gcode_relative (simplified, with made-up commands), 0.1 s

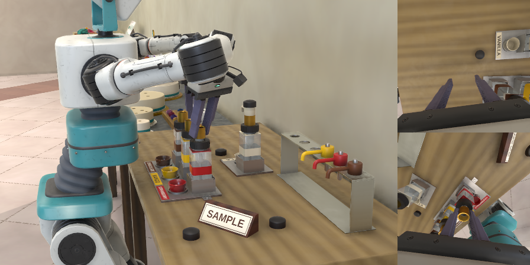R 299 -130 995, -17 30 -94, -87 -49 0, 33. L 370 259 943, 1 0 -100, 12 -99 0, 69. Base. Camera -25 -1520 1364, 22 94 -25, 97 -23 -3

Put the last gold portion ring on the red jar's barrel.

T1 G91 G1 X-0.1 Y0.7 Z-1.3 A0.0 B0.0 C0.0 S22.9
